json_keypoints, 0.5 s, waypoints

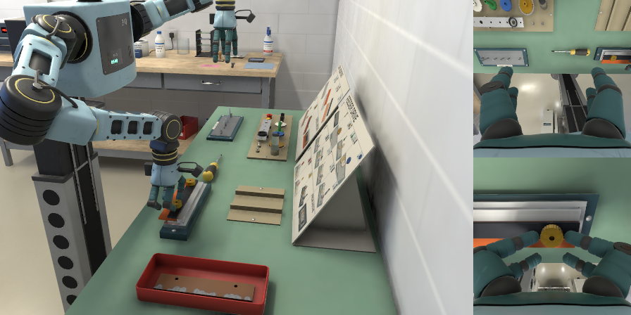R 321 -234 45, 0 0 -100, 1 -100 0, 30, tips 19 -24 109, 19 23 109, -19 23 109, -19 -23 109. L 381 199 355, 0 0 -100, 0 -100 0, 112, tips 19 66 131, 19 -66 131, -19 -66 131, -19 66 131. Base. Camera 638 -1050 577, -16 90 -41, 98 18 0
{"right": {"points": [320.6, -234.3, 164.9, 320.4, -208.8, 45.0, 320.7, -259.2, 44.8], "thumb": [18.5, -23.6, 109.2], "index": [18.6, 23.1, 108.9], "middle": [-18.6, 23.1, 109.0], "ring": [-18.6, -23.3, 108.7]}, "left": {"points": [381.2, 199.0, 474.8, 381.0, 133.2, 354.8, 381.0, 264.9, 354.8], "thumb": [18.6, 66.1, 131.0], "index": [18.6, -66.1, 131.1], "middle": [-18.6, -66.1, 131.1], "ring": [-18.6, 66.1, 131.0]}, "base": [0.0, 0.0, 0.000]}

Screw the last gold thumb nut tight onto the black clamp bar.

{"right": {"points": [334.8, -252.1, 165.5, 309.5, -246.0, 45.5, 359.7, -258.0, 45.4], "thumb": [18.5, -24.2, 109.2], "index": [18.6, 23.1, 109.0], "middle": [-18.6, 23.3, 109.1], "ring": [-18.6, -23.5, 108.8]}, "left": {"points": [381.2, 198.5, 474.9, 381.0, 132.7, 354.9, 380.9, 264.4, 354.9]}, "base": [-0.3, 0.0, 0.000]}
